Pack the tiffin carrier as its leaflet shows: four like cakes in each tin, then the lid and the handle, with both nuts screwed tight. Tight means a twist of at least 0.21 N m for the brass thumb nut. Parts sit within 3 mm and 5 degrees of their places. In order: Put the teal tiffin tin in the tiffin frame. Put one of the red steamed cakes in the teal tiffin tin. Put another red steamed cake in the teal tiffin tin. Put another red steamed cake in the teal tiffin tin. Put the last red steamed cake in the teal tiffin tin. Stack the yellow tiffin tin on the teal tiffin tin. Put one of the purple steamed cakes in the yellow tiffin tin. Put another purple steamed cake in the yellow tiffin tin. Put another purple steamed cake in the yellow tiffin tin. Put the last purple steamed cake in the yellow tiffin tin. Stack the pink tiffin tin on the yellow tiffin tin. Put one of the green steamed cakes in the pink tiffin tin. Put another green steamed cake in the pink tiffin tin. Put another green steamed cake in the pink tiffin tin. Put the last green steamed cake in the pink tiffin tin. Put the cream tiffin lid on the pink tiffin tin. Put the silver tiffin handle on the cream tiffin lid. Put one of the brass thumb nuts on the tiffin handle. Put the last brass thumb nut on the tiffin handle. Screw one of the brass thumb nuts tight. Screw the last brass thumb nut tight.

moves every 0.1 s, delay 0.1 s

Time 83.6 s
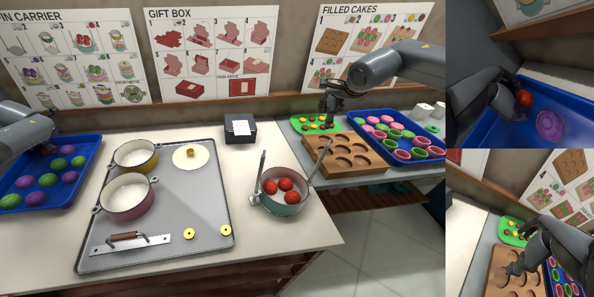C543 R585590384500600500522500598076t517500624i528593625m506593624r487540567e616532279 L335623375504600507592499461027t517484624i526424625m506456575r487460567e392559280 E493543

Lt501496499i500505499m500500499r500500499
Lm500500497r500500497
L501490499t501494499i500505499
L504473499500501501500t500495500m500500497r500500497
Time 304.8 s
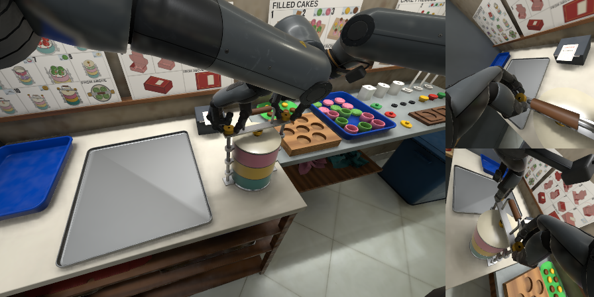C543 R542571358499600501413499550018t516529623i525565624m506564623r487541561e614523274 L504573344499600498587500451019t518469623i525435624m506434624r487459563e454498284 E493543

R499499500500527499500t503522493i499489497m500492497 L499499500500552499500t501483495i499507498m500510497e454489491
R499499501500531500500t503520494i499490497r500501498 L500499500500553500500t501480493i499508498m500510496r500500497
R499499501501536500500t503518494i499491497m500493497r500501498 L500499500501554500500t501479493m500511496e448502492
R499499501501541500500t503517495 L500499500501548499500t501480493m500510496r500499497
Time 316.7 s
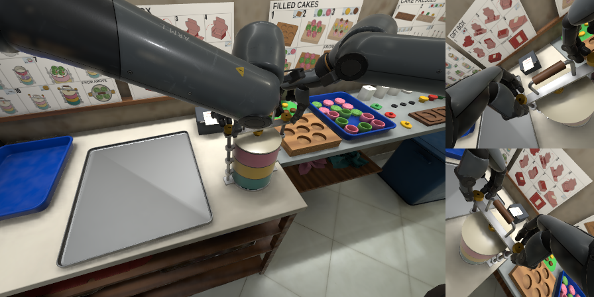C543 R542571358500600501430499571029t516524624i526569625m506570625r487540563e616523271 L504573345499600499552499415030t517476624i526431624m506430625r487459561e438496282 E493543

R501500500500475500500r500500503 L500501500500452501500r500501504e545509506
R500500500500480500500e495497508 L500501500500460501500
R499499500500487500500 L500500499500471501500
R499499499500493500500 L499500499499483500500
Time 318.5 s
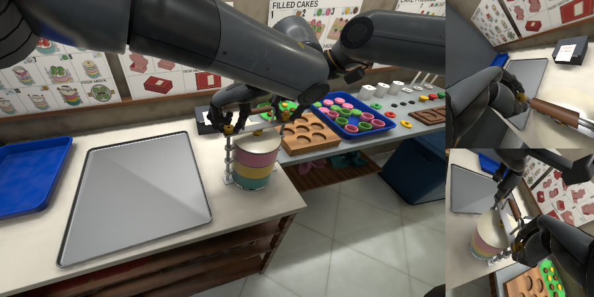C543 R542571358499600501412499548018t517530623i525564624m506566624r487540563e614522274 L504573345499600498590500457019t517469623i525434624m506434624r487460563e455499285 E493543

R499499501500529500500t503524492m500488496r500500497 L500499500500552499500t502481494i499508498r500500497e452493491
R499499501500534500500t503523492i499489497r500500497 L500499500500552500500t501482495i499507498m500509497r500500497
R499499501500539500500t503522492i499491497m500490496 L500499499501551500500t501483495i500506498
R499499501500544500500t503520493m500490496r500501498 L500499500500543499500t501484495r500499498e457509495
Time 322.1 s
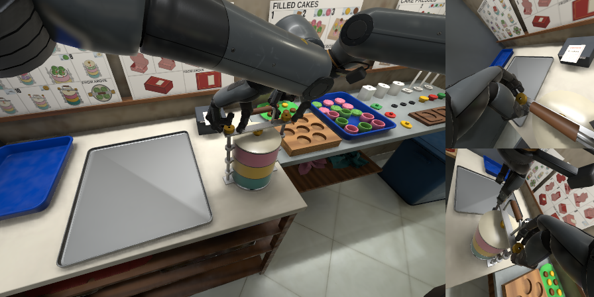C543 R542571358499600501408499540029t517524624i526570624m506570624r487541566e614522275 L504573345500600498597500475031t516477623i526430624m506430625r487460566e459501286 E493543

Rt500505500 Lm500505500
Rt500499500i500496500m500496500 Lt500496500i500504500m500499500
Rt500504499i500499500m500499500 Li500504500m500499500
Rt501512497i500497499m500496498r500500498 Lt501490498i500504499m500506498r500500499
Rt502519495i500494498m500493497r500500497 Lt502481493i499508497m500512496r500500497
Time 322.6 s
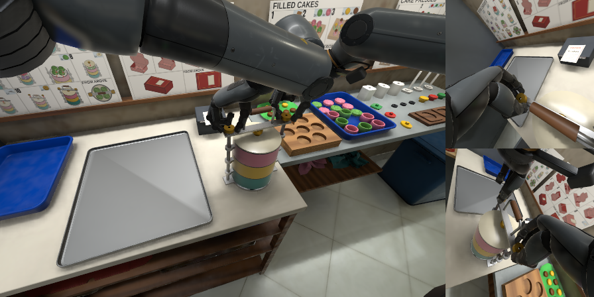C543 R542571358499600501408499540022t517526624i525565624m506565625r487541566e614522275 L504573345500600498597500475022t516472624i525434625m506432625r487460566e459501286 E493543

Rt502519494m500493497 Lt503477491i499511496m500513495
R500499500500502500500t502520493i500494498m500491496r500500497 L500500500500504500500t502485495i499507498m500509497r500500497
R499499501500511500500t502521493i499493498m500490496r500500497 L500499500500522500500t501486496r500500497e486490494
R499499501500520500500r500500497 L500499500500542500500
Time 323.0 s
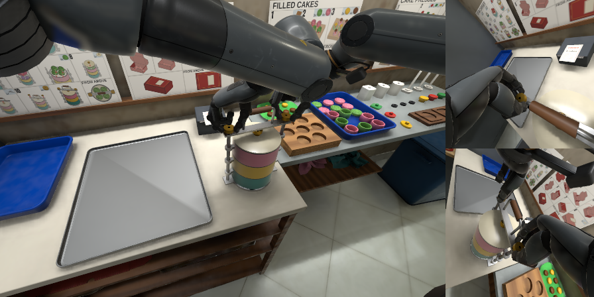C543 R542571358500600501410499543018t517530623i525564624m506565624r487541562e614522275 L504573345500600498595500469019t517469623i525435624m506434624r487460563e458501286 E493543

R499499500500525500500r500500497 L499499500500552500500t501485495r500500497
R499499500500528500500t501519494 L499499500500553499500t502483494i499508498m500510496e451491492
R499499501500533500500t501518494m500490496r500501497 L500499500500553499500t502481494m500510496r500499497
R499500501500537500500 L500499499500551499500t502480493e450504493
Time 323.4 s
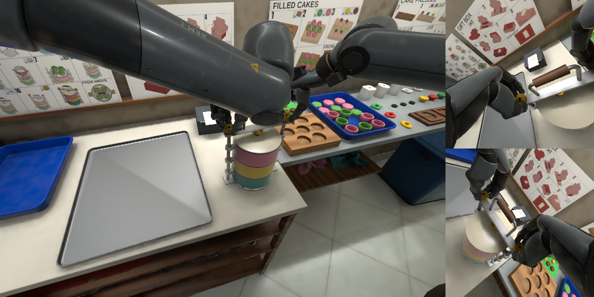C543 R542571358500600501433499575018t517530623i525564624m506565624r487541559e616523271 L504573345499600498546499411019t517470623i525435624m506434624r487460559e442496282 E493543

R500500501500542500500t502516495i500494498m500491496e497496503 L500499500501544499500t502481493r500499498
R500500501500547500500i500495498r500501499 L500499500501537499500t501482494r500499499
R500500501500550500500 L500499500500531500500
R500500501500552500500r500501499 L501499500500527500500
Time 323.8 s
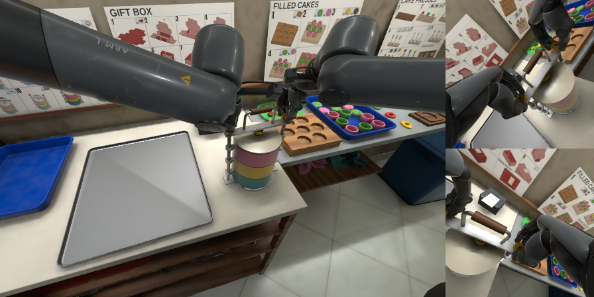C543 R542571358500600500492500600018t517530623i525564623m506565624r487542557e615521272 L504573344499600500485500401019t517470623i525435624m506434624r487458557e424499280 E493543

R501499501500548499500t502518494i500494498m500490496e475485530 L501499500500522499500t501488496i500505498m500507497r500499499
R501499500500541499500t502519494i499493498 L500499500500516499500t501487496
R501499500500526499500t502521493i499492498m500488496 L501499500500509500500t501485495m500508497
Lt501487496i500504499m500507498
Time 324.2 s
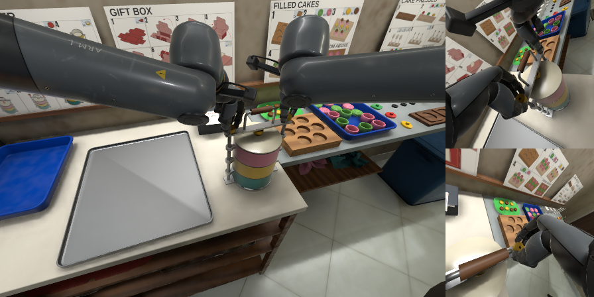C543 R542571358500600501555500584018t517530623i525564623m506565624r486543556e606516284 L504573344499600500456500410019t517470623i525435624m506435624r486457556e416503279 E493543

R501499499 Lt501483495i500506499m500508497
R501499499500500500500t502519494 Lt502479493i499508498m500510496
Lt502477492i499509497m500512495
Rt502515496i500494499m500491497 Lt502481494i499507498m500510496
R501499499500498500500t501506499i500498500m500496499 L501499500t501492498i500503499m500504499
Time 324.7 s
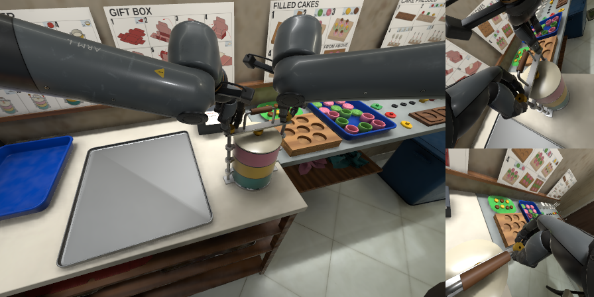C543 R542571359500600501558499581018t517530623i525564624m506565624r486543556e604516286 L504573344499600500455500411018t517470623i525436624m506434624r486457556e416504279 E493543

R501500499500495500500t500499500i500501500m500501500 L501499501499499500500t500501500i500499500m500499500
R501500499499486500500 L501499501499495500500t500501500i500498500
R501500500499475501500t499499500i500501500m500502500 L501499501500489500500t500501500i500498500m500498500e508493499
R501500499500463501500t499498500i500502500m500502500 L501500501500482500500t500501500i500497500m500497500
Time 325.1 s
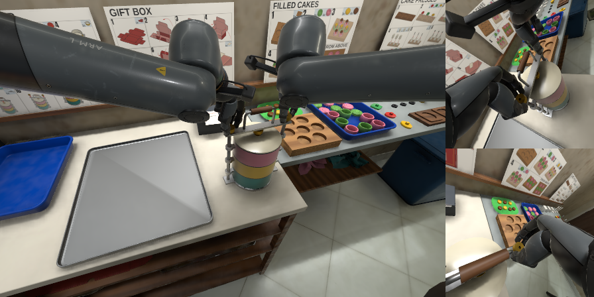C543 R542571359500600500549500587021t517528623i525565624m506566625r486543556e606516284 L505573345499600499457499410022t516473623i525435624m506433624r486457556e416504280 E493543

R501500498500454500500t499498500i500503500m500503500 L501500500500476500500i500499500
R502500499500450500500 L501500500500471500500e523489501
R501500500500449501500t500499500r500500501 L500501500500468501500t500500499
R500499500500453501500t500499500r500499505 L500501501500464501500
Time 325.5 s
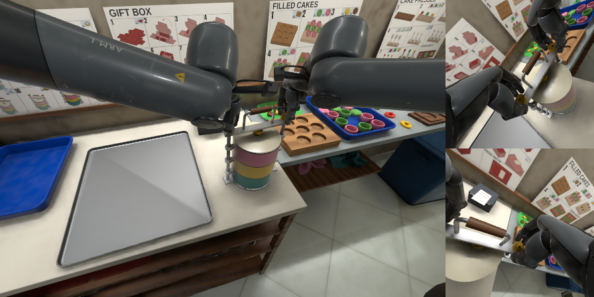C543 R542571358501600500488500599026t516525624i525568624m506569625r486543556e614521274 L504573345500600499490499400026t516474623i525433624m506431625r486457556e423499280 E493543

R500500500500459501500t500499500i500501500r500497506 L500500501500458500500e541492504
R500500500500465501500r500498507e498497501 L500500501500453500500
R500500500500469501500t501499500i500501501r500499505 L500500500499449501500t500501500i500499500r500500501
R500499500500473501500r500500504 L500500500499450501500t500501501r500501502
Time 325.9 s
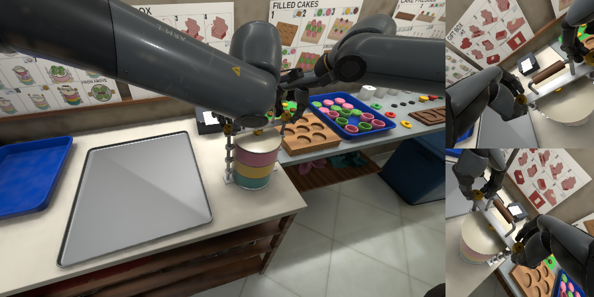C543 R542571358500600501428500569028t516525623i526569624m506570625r487540563e615521272 L504572346500600499558499419026t516474622i525433624m506430625r486457556e445497283 E493543

R500500500500477501500i500501500 L500501500500454501500r500501502e542510507
R499499501500483500500 L499501500500464501500t501501501i500499501r500501505
R500500500500489500500 L499500499499476501500i500498501r500501505
R499500499500494500500 L499500498499487501500r500501506
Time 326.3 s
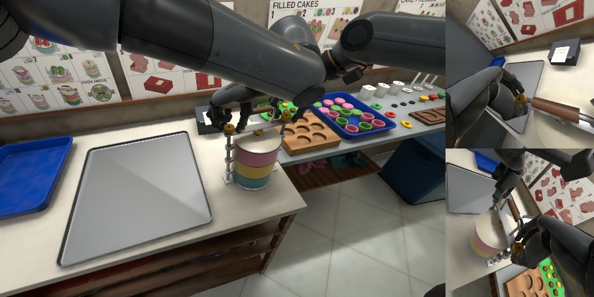C543 R542571358499600501411499546029t517524623i526570625m506570625r487540566e614521274 L504572346500600499593500463028t516475623i525432624m506430625r487458559e456500285 E493543

Lt500501500r500501505
hold
L500500500
Rt500501500m500499500 Lt500499500i500501500m500501500r500500501
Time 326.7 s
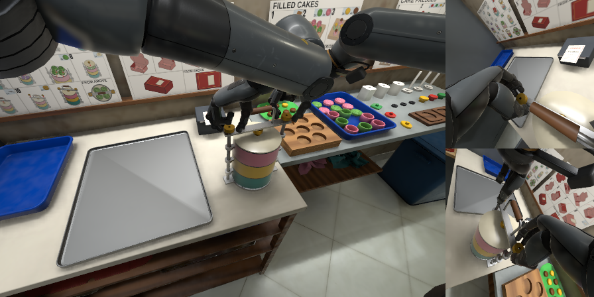C543 R542571358499600501409499541029t517524623i526570624m506569625r487540566e614521275 L504573345499600498597500474030t517476624i526430625m506431625r487460566e459502286 E493543

Rt500505500i500496500m500495500 Lt500495500i500505500m500505500
Rm500495500
R500499500t500499500i500496500m500496500 Lt500495500i500504500m500504500
Rt500501499i500501500m500499499 L500500500t500496499i500503499m500502499
Rt500510497i500497499m500496498r500500499 Lt501487496i499507498m500506497r500500497
Rt501519495i499493498m500493497r500500497 Lt502479492i499511496m500510495
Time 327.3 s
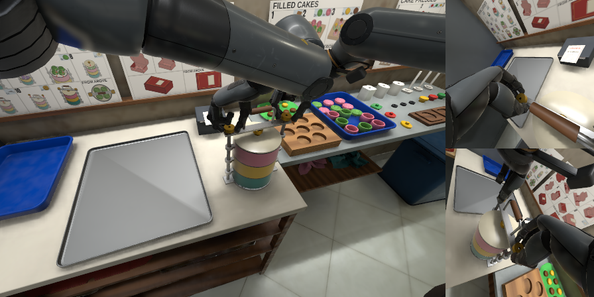C543 R542571358499600501409499541024t517525624i525566624m506565625r487540566e614521275 L504572345499600498597500474022t517472624i525434625m506434625r487460567e459502286 E493543

Rt501519495m500492497 Lt502480493r500500497
Rt502520494i499493498m500491496r500500497 L500499500500501499500t502480493i499512496m500511496r500500497
R499499500500508500500t502523493i499492498m500489496r500500497 L500499500500516499500t503479493i499513496m500512496r500500497
R499499500500518500500t502525491i499491497m500488495r500500497 L500499500500537500500r500500497e472485492
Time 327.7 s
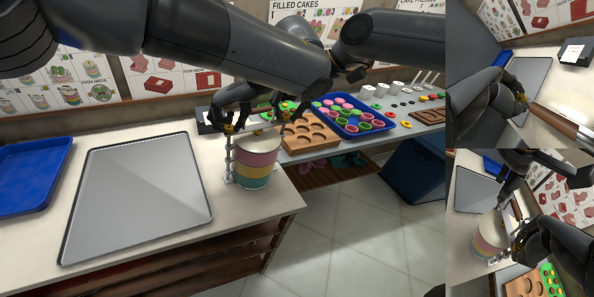C543 R542571358499600501409499541019t517528623i525564624m506564624r487540563e613521275 L504573345499600498596500473018t517469623i525435624m506435624r487459563e459502286 E493543

R499500500500524500500r500500497 L500499500500549500500t503480493i499512497m500511496r500500497
R500500501500527500500t502523492r500500497 L500499500500552499500t502481494i499511497m500510496
R499500501500531500500t503521493i499493498m500488495 L500499500500553499500t502482495i499510498m500509497r500499498e449496491
R499500501500536500500t502520494m500489496r500501498 L500500500500553499500t502484495i499509497m500508497r500499498
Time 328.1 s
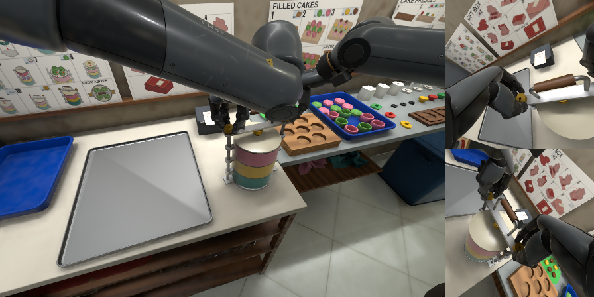C543 R542571358500600501427499568018t517529623i525563624m506564624r487540559e616522271 L504573345499600498560499420018t517470623i525436624m506435624r487459559e443497283 E493543

R500500501500541500500t502518494i500495498m500490496 L501499499501547500500t502485496i499508498m500507498e455507494
R500500501500546500500t502517495m500490496r500501499 L500499500500539499500t502487496i500506498m500506498r500499499
R500500501500549500500t502516496i500496499m500491497r500501499e488490518 L500499500500532499500t501489497m500505498
R500500501500552500500t502515495i500495499r500501499 L501499500500528499500i500505498r500499499
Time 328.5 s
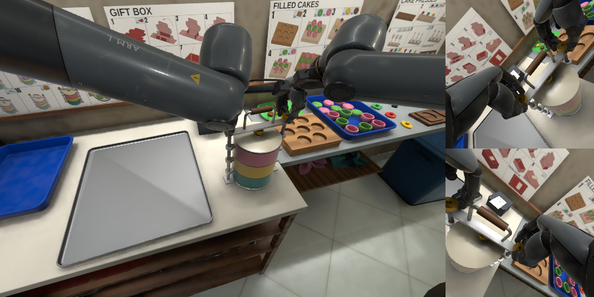C543 R542571358499600500488500599018t517529623i525564623m506564624r487541557e614520274 L504573345499600499487499401019t517471623i525436625m506435624r487458557e421500280 E493543

R500500501500549499500t502516495m500491496r500501499 L501499500500523500500t501490497e485507498
R501500501500543499500 L501499500500518500500t501489497
R501500500500531499500 L501499500500512500500t502487497i500506499m500506498
R501500499500515499500 Lt502484495i499507498m500507497
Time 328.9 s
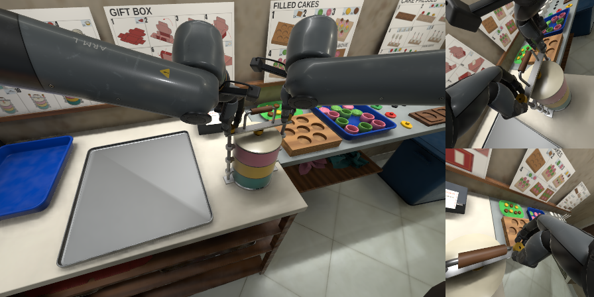C543 R542571359499600501548500588019t517529623i525564624m506564624r486543556e607517283 L504573345499600500458499409020t517471623i525436624m506435624r486457556e417503279 E493543

Lt502483495i499508498
Rt502517494i500494498m500490496 Lt501484495i499507498
Lm500506498
R501500500499498500500t501509498i500497499m500495498 Lt501492498i500503499m500503499
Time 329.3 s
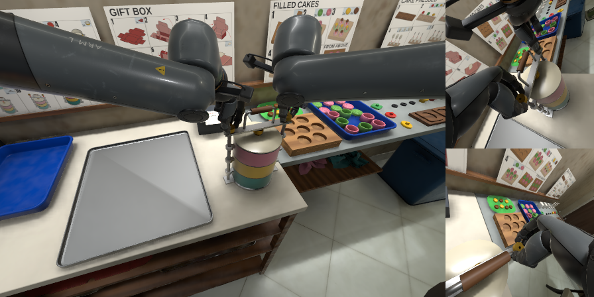C543 R542571359500600501559499581018t517529623i525564624m506565624r486543556e604516286 L504573345499600500454499411019t517471623i525436624m506436624r486457556e416503279 E493543

R501499500500496500500t500500501i500500501m500499500 Lt501500500i500500499m500501500
R501499499500489501500t500499500i500501500m500501500e507500491 L501499500500496500500t500501500i500499500m500499500
R500500499500479501500t500499500i500502500m500502500 L501500500500491500500t500501500i500499500m500499500
R501500499500467500500t500499500i500502500m500502500 L501500499500484500500t500501500i500498501m500498500
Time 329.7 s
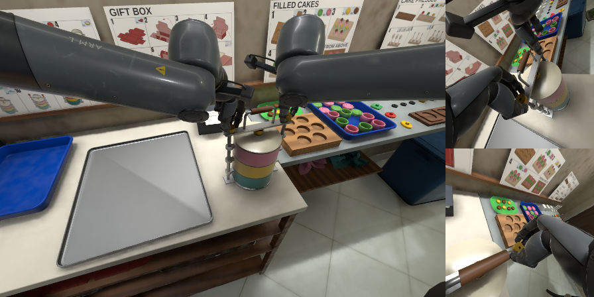C543 R542571359500600500548500588022t517527624i525565624m506566624r486543556e607516282 L504573345499600500458500409023t517474624i525435624m506435625r486457556e417503279 E493543

R501500499500456500500t499498500i500502500m500503500 L501500499500478500500t501502500i500497500m500497500
R501500499500450501500i500502500 L500500500500472500500t501503500m500497499e522488500
R501500499500449501500i500501500r500500501 L500500501500469500500t500502500i500498500
R501499500500452501500t500499500i500501500m500501500r500499505 L500500501500465501500i500498500m500499500r500502504
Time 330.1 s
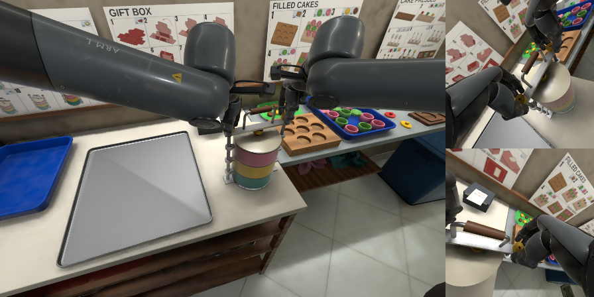C543 R542571358500600500494500600026t517525624i525567624m506569624r486543556e614521274 L504573345499600500486499401027t517475624i525432624m506432624r486457556e422500280 E493543

R500500500500458501500t500499500i500501500r500499506 L500501500499460501500r500501505e540491504
R500499500501463501500i500502500m500501500r500499505 L500501501499455500500m500499501r500500506
R500500500500467501500r500499505 L500500501500450500500r500501506
R500500500500471500500r500499504e494495509 L500500500500449501500r500501505e549504507
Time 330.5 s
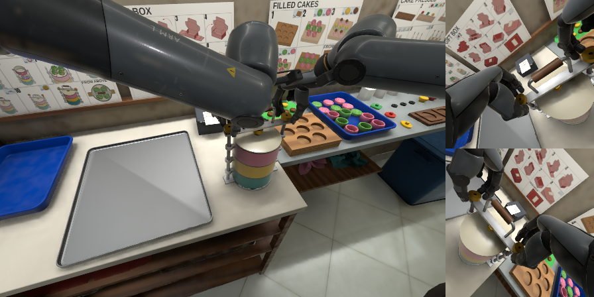C543 R542571358500600501435499576028t517524623i526569624m506570624r487541562e616522270 L504573345500600498545499411030t517476623i526430624m506430624r487458561e438496282 E493543

R500500500500475500500r500499503 L500501500499452501500
R500499500500481500500 L500500499499461501500
R500500500500488500500r500500501 L499500499500473501500r500500501
R499500500500493500500 L499500500500484501500
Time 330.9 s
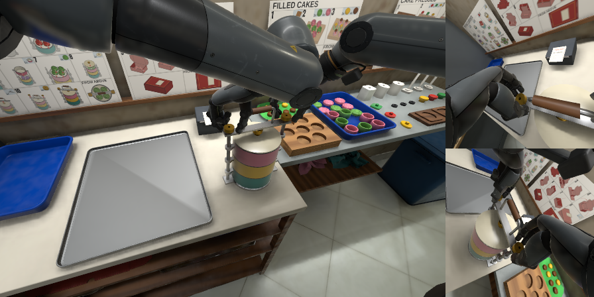C543 R542571358499600501411499545029t517524623i526570624m506570624r487540566e614521275 L504572345500600498593500464030t517476623i526430624m506430625r487459566e457501285 E493543

L499500500499493500500
hold
L500500500500500500500
hold
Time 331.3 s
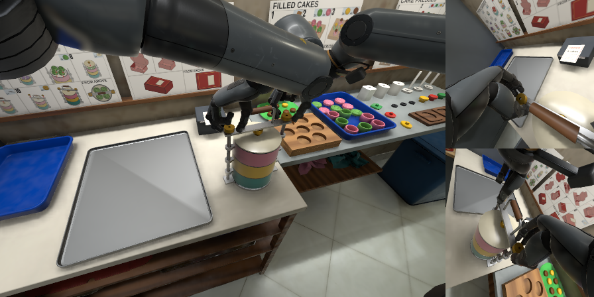C543 R542571358499600501409499541029t517524623i526570624m506570624r487540567e614521275 L504573346500600498597500474030t517476623i526430624m506430625r487459567e459502286 E493543

Rt500505500i500497500m500495500 Lt500495500i500504500m500506500
hold
Rt501500500i500497500m500495500 Lt500495500i500504500
Rt500499500i500497500 Lt500499500i500501500m500502499
Ri500497501 Lt501489497i500505499m500506497r500500498
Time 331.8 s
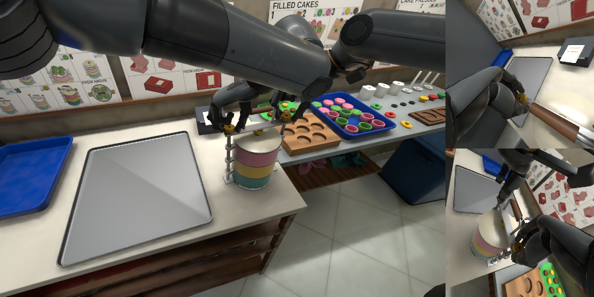C543 R542571358499600501409499541024t517525624i525567624m506565624r487540567e614521275 L504573346500600498597500474023t517472624i525433625m506434625r487459567e459502286 E493543

Rt500506499i500500501m500498499 Lt502479493i499510497m500511495r500500497
Rt501516496i500496499m500494498r500500498 Lt502476491i499511496m500512495r500500497
Rt502516496i500496498r500500497 Lt503477492i499512496m500513495r500500497
R499499500500504500500t502513497r500500497 L499499500500510500500t503479493i499512497r500500497e494494496
R499499500500515500500t502514496i500496498m500493497r500500497 L499499500500531500500r500500497
